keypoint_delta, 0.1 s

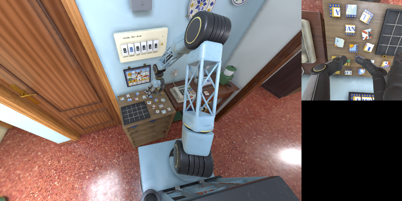R 69 748 708, 0 100 0, -94 0 -34, 23, tips 0 -25 175, 30 123 159, 0 21 177, -30 123 159. Camera 893, 0 78 62, 100 0 0

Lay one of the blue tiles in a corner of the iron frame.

R496514500504500502496500497t500498501i500503498m500503501r500502498
